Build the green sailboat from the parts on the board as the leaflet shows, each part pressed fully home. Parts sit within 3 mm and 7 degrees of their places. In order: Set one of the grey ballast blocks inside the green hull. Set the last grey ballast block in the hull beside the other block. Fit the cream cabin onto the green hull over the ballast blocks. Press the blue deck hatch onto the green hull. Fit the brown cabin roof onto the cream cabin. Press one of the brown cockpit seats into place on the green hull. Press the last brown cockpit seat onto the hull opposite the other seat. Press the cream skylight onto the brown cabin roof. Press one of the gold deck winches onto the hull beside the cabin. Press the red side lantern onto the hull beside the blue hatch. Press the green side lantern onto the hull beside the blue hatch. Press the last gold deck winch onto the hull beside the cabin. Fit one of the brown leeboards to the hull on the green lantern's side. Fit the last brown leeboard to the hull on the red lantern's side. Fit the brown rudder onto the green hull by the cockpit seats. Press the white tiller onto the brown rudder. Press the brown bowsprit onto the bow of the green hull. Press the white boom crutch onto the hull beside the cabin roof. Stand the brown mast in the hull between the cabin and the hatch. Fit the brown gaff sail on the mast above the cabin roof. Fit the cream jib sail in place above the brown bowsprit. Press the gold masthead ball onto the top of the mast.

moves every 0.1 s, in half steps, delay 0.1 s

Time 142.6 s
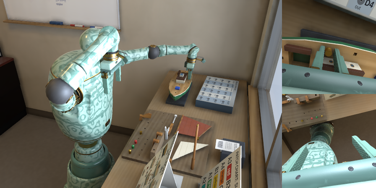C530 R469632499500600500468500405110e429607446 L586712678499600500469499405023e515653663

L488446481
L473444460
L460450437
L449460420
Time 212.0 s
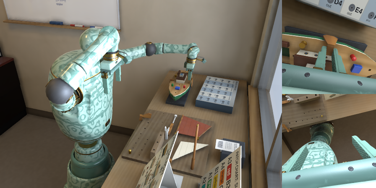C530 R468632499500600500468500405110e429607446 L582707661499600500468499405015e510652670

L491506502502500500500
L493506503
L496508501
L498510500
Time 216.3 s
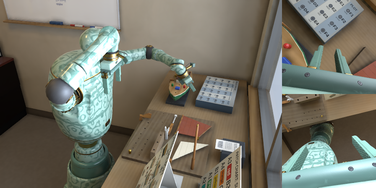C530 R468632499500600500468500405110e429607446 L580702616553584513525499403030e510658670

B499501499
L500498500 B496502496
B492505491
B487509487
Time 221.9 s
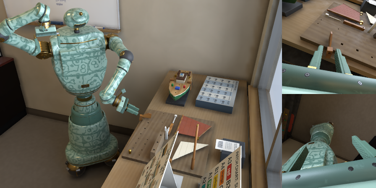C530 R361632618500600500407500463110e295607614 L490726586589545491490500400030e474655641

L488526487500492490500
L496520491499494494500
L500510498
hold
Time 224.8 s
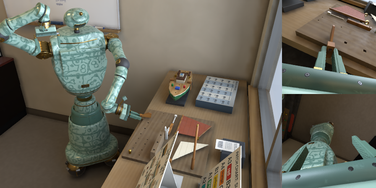C530 R361632618500600500407500463110e295607614 L495733585592540496496500400015e469664640

L523446519501496516500
L531436527500492522500
L540428535500490529500
L545424542499490533500
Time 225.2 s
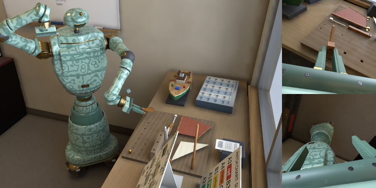C530 R361632618500600500407501463110e295608614 L500722589586551499499500400015e482650645

L548424545499488536500
L548424543499488536500
L547426540499488536500
L545428540497490534500
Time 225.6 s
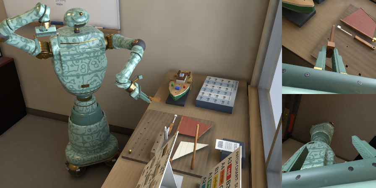C530 R361632618500600500407501463110e295608614 L511706597571571505506500400015e498638660

L541434537498490530500
L536442534498492528500
L531452529497492524500
L526458524496494520500
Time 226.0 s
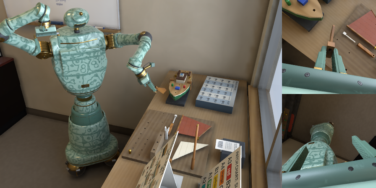C530 R361632618500600500407501463110e295608614 L519693605553585507513501401015e506632672

L521466519497494516500
L516474513500496512500
L509486508
hold
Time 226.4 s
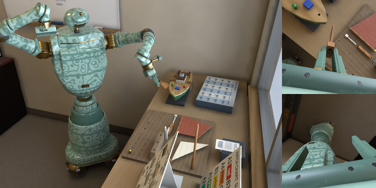C530 R361632618500600500407500463110e295607614 L523686608543590508516501401015e508630676

hold
hold
hold
B502499503
B504498506
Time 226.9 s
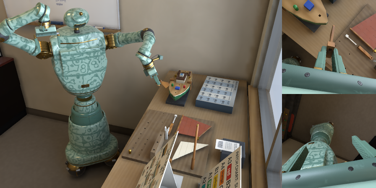C530 R361632618500600500407500463110e295607614 L523686608543590508516501401015e508630676

B506498510
B508497513
B511496516
B513495519
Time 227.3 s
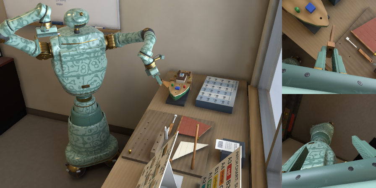C530 R364632614500600500409500460110e299607607 L527686610543590510520501402015e509630677

B515495522
B516494525
B518493528
B520493531
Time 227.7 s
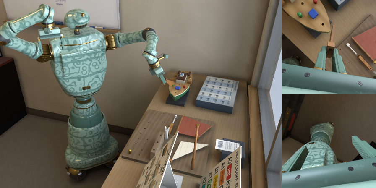C530 R370632607500600500411500454110e304607598 L533686613542590512526501403015e510630679

B522493533
B523492535
B524491537
B525491539
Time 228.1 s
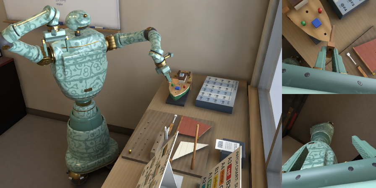C530 R382632595500600500417500444110e319607578 L543686620541590517536501407015e514630683

B526491540
B527490542
B528490543
B529490544
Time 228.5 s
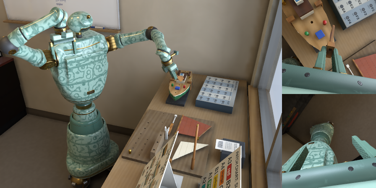C530 R394632586500600500423500436110e331607564 L552686627539590521546501411015e516630686

B530490544
B530490545
B529490545
B529490545
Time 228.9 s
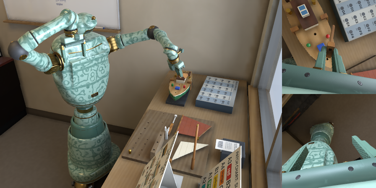C530 R411632576500600500432500427110e351607546 L562686637536590526557501418015e518630691

B529490545
B528490543
B528490543
B528490542
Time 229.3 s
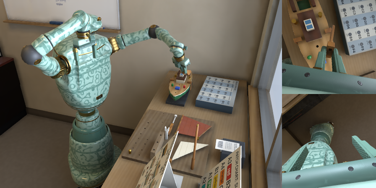C530 R431632567500600500443500418110e378607528 L571686650532590531568501427015e520630698

B527491541
B526491539
B524492536
B522492535
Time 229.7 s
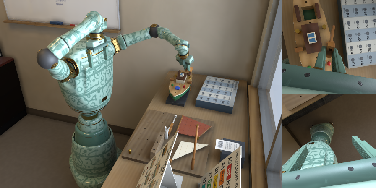C530 R447632563500600500453500412110e399607518 L577686660528590534576501435015e521630703

B521492533
B520492531
B518493527
B516494525
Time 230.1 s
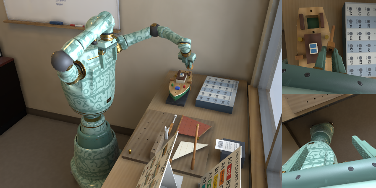C530 R460632560500600500461500408110e417607511 L581686669525590537582501442015e521630706

B514495522
B513496519
B511496516
B509497513
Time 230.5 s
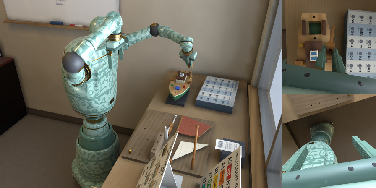C530 R468632560500600500466500406110e428607508 L583686675523590538585501447015e521630709

B506498510
B503499506
hold
hold
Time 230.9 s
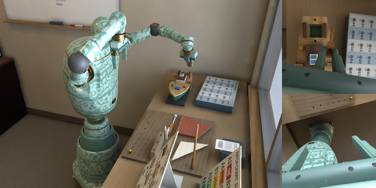C530 R471632560500600500468500405110e432607507 L583686678522590538586501449015e521630710

hold
hold
hold
L498496508496498501500
L497494516493498505500
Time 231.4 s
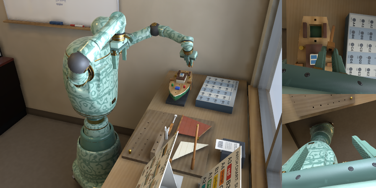C530 R471632560500600500468500405110e432607507 L583686678522590538586501449015e521630710

L497492526488496508500
L498490532484494509500
L498490538480492510500
L497490546475492511500
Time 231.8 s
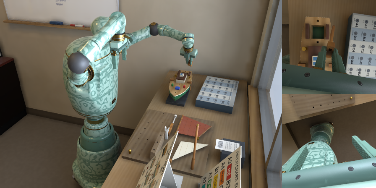C530 R471632560500600500468500405110e432607507 L583685682516593532587501451015e519631714

L497494553473492513500
L497496556471490514500
L496502558469490514500
L498508559469490514500
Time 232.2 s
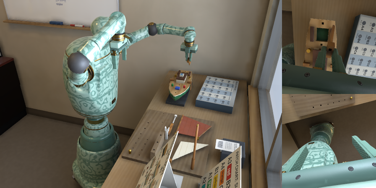C530 R471632560500600500468501405110e432607507 L583683694504599511591501458015e515634724

L498518559469490512500
L499528557469488512500
L500544551471490510500
L499556545476492507500
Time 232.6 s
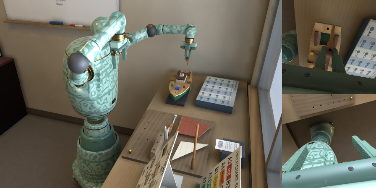C530 R471632560500600500468501405110e432608507 L583687705496599491593501464015e514638727

L499562533483494505500
L500558520489496504500
L500552512
L501542506498498500500
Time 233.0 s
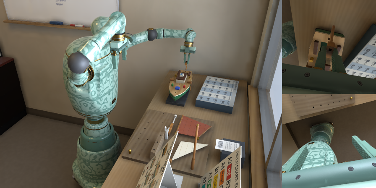C530 R471632560500600500468500405110e432607507 L583701712491597476595501468015e515647728

L500532502
L500522500
L500512500
hold
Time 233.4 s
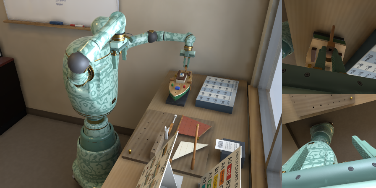C530 R471632560500600500468500405110e432607507 L583707713492597476595500469015e515649728

L498498500
hold
hold
hold
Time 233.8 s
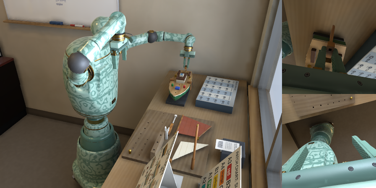C530 R471632560500600500468500405110e432607507 L583707713492597476595500469015e515649728

L498502498
L497504493
L495506493
L497508495
L498510500498500500500
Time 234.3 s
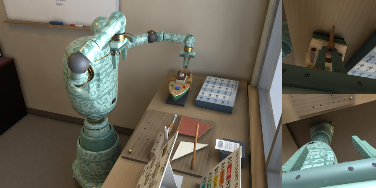C530 R471632560500600500468500405110e432607507 L583708712492597476595500469015e514649729

L500510500
L500508500
L500508500
L500508500
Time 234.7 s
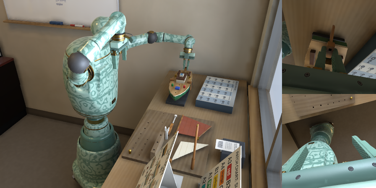C530 R471632560500600500468500405110e432607507 L583711712492596475595500469015e515651729

L498508500
L498506500
hold
L500500500
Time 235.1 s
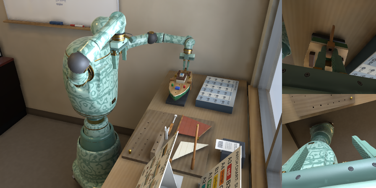C530 R471632560500600500468500405110e432607507 L583712712492596475595500469015e514651729

hold
hold
L500504500
L500508500
L500514500
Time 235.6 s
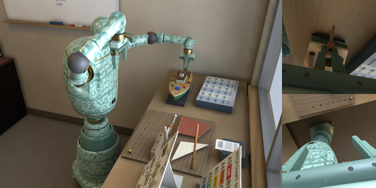C530 R471632560500600500468500405110e432607507 L583713712492596475595500469015e515652729

L500518500
L500518500
L500516502
L500506500
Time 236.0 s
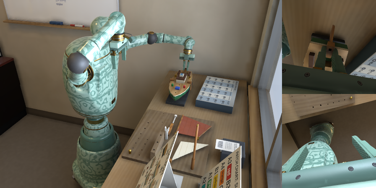C530 R471632560500600500468501405110e432607507 L583713712492596475595500469015e515652728

L500498500
L500496500
hold
hold
L498498500
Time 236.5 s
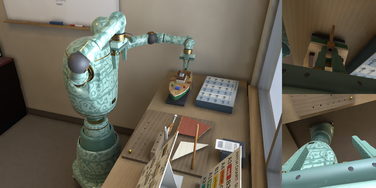C530 R471632560500600500468500405110e432607507 L583713712492596475595500469015e515652729

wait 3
L498498500500500500510
L498498500500500500508
hold
hold
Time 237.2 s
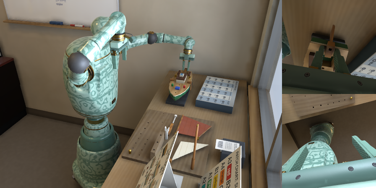C530 R471632560500600500468500405110e432607507 L583713712492596475595500469023e514652729

L500500500
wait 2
L501486504
L501470504
L500454498
